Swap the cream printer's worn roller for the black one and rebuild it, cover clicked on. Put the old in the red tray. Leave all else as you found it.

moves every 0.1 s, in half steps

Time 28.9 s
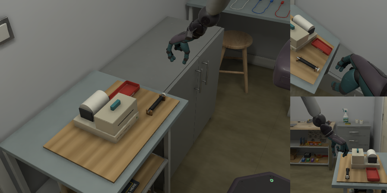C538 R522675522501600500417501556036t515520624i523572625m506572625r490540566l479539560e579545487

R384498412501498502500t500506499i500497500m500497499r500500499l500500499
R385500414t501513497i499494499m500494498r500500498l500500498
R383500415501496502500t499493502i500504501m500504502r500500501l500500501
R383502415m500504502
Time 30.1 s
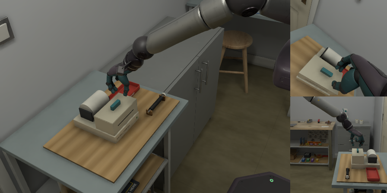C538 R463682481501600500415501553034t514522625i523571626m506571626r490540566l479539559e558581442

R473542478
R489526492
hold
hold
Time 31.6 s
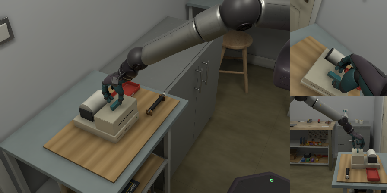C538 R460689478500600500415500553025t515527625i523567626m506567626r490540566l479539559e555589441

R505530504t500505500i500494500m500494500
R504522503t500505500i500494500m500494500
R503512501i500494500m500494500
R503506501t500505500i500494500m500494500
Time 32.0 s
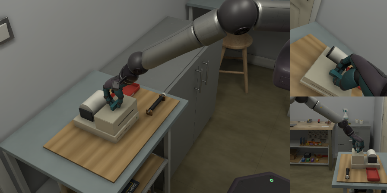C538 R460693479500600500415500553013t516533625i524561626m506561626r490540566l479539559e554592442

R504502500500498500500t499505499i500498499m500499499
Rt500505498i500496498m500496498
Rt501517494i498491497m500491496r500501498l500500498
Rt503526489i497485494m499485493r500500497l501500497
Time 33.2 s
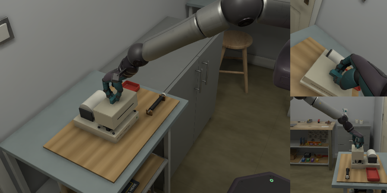C538 R461685478500600500415500552008t515535624i523558626m506558625r490540558l479540553e556585442

hold
Rr499501499l500501499
hold
R504484498t503524490i498486495m499487494l500501499
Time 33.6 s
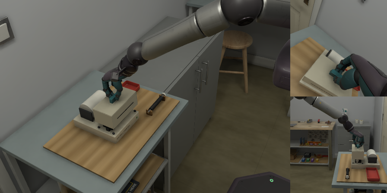C538 R460684479500600500415500552008t515535624i523559626m506558625r490542557l478541552e556585442

R503462496t502521492i499488496m499489495r500501499
R501436484t502518493i499489496m499490496
R498418462t502517494i499490496m500491496r500501499
R496422432t502516495
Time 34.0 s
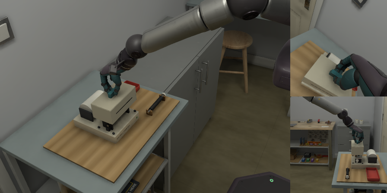C538 R460674475500600500415500552009t515535624i524558626m506559626r490542556l478542551e559581440

R493440404t502515495i498492497m500492496
R490470386
R490498377t502515495i498493498m499493497r500501500
R490524377501500502500t501514495
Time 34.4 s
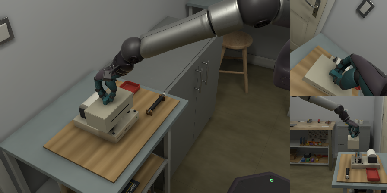C538 R458670456500600500415500552009t516534624i524559626m506558626r490543556l478542551e563582432

R490544381
R491560387
R491574396
R495588408499498503500t501513496m500494497
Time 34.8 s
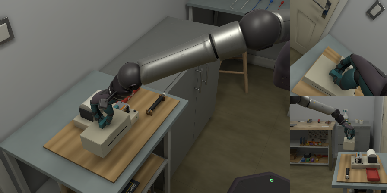C538 R455681438500600501415499552009t515534624i523558626m506558626r490543556l478542551e564594424

R497600425
R498600445
R499592464
R502574483
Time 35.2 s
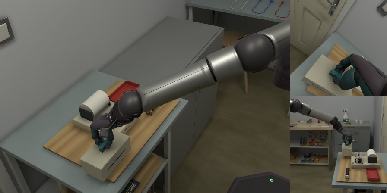C538 R454697428499600501414499552009t515534624i523558626m506558625r490543556l478542551e562609423

R503556494
R504536498
R503518501
R503506501
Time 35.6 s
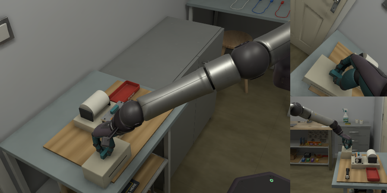C538 R454703428499600500414499552009t515534624i523558626m506558625r490543556l478542551e561616424

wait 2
R504498500t501507498i500496499m500497499
R504496500t501500500i500499500m500499500
R503494501t500498500i500502500m500502500
R503490501t500496500i499504500m500504500
R504470503t500490499i500512499m500511499r500499502l500499501
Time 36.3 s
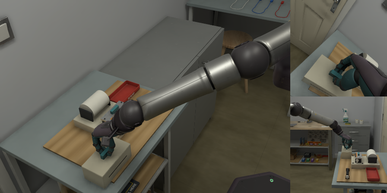C538 R454703428499600500414499552014t516531625i523560626m506560626r490543556l478542551e561615424

R504446512t500490500m500511500r500500504l500500503e506466490
R505426536t500494500m500507500r500499504l500499503
R509418565i500502500l501498506
R511426594499500498500r500497504
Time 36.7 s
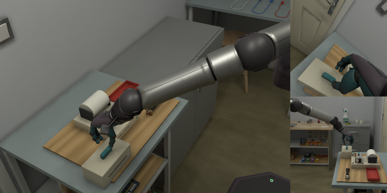C538 R454693432498600500414498552033t515523624i524571625m506570625r490542560l478540555e562606423

R512440613r500498504l500500503
R514458626r500499504l500500502
R515470632r500500502
R516484634502502499500r500500502
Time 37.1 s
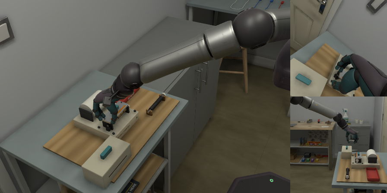C538 R456685452499600500414500552032t515523624i524570625m506570625r490540565l478540559e560593429

R513496633
R514514626
R512528613
R511542582500500500500
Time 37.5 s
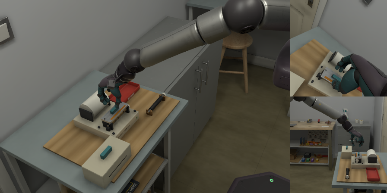C538 R458687473500600500415500552032t515523624i524570625m506570625r490540566l478539559e556589440

R508546550
R507534521
R504516507
hold
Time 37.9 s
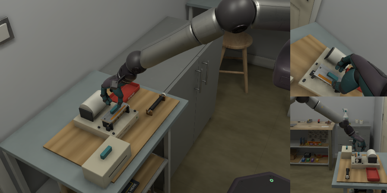C538 R459693480500600500415500552032t515523624i524570625m506570625r490540566l478539559e554591444

R503500501
hold
hold
R503510501t500505500i500495500m500495500
R503524501
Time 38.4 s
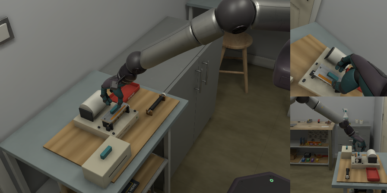C538 R458693480500600500415500552031t516524624i524569625m506569626r490540566l478539559e553592444

R503532501t499505500i500495500m500495500
R503530501t499504500i500495500m500495500
R503522501t500504500i500495500m500495500
R503514501t500504500i500495500m500495500
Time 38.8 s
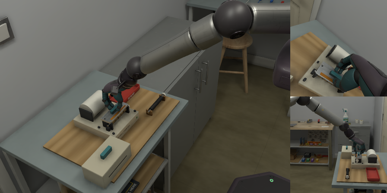C538 R458699480500600500415500552018t515530624i524563625m506562626r490540566l478539559e552596444

Rt500504500i500495500m500494500
Rt500504500i500495500m500494500
Rt500504500i500495500m500494500
Rt500501500i500499500m500498499
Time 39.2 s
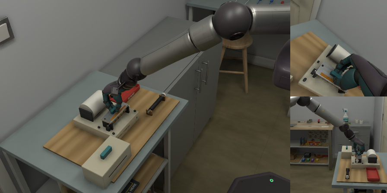C538 R458700480500600500415500552009t515533625i524558626m506557627r490540566l478539559e552597444

Rt500505498i499498499m500497498r500500499
Rt501509497i499496498m500496497r500500497l501500497
hold
R504496500i499495499m500494498r500500497
R504484500r500500497l501501498
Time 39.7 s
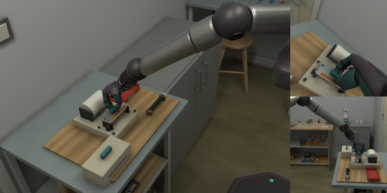C538 R458700480500600500415500552008t515534624i524558626m507557626r490540563l479539556e552597444

R505468497l501501498
R516460492i499495498m499494497r500500497l500500498
R531462482r500500497l500500498
R558482468
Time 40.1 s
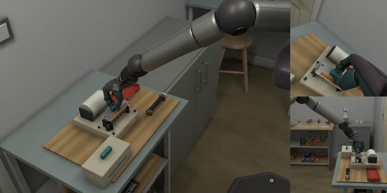C538 R460695479500600500415500552008t516534624i523557626m506557626r490540559l479540554e554592443

R578506455m500496498r500501498l500501498
R591532445
R593552445
R585570451t500509497r499501499l500501499
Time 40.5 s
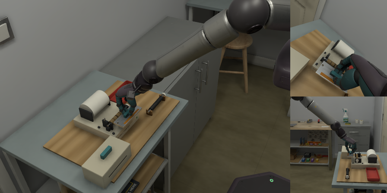C538 R473699470500600500415500552008t516534624i523557625m507557626r490541558l478541552e560588433

R572582460
R551584473499500498500
R532574483t500509498m499495498r500501499
R516560492
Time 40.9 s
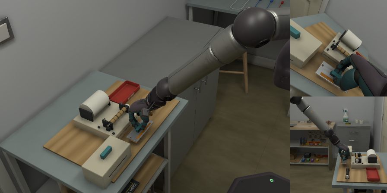C538 R483712465500600500415500552008t515534624i523557625m507557626r490542557l478542551e561595427

R509544495
R504526500
hold
hold
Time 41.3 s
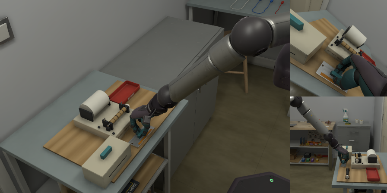C538 R483718464500600500415500552008t515534624i523557625m506557626r490542556l478542551e561600427

hold
R504498500t501506498i500497499m500496498r500501500
R504496500t500502500i500499500m500499500
Rt500499500i500501500m500501500r500499500
R503492501t500497500i500503500m500503500r500499500
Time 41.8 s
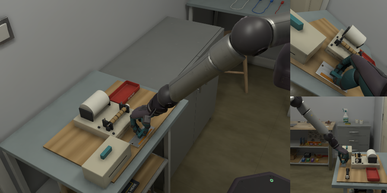C538 R484718464501600500415501552010t515533625i524558626m506558626r490542556l478542551e561599427

R501472502t500495500i500505500m500505500
R496448505t500486499i500515499m500515499r500500503l501498502
R477426517t500490500i500513500r500499504l500499503
R457418529i500509500m500509500r500499507l501498506
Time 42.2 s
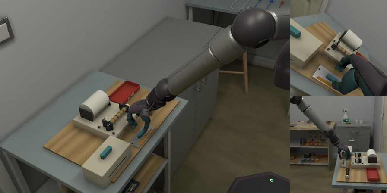C538 R482710465501600500415500552035t515521624i524572625m506572625r490541560l478540554e561594428

R435420543
R420430551r500500504l500500503
R418446554r500500502l500500502e472506551
R421462553r500500502l500500502e471524547
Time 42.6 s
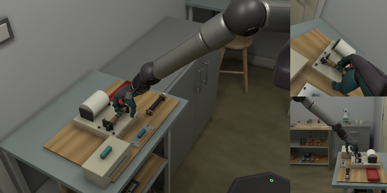C538 R468699474501600500415501552037t515521625i524573626m506573626r490540565l479540558e557590436

R440486541e474536536
R459504526e480536526
R482512514e488526515
R494506505e495514507
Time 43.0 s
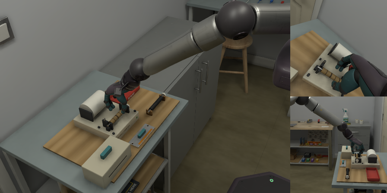C538 R461700478501600500415501552037t515521625i524573626m506573626r490541566l479539559e554595441

R501502502e498508501
Re500504500
hold
hold
hold
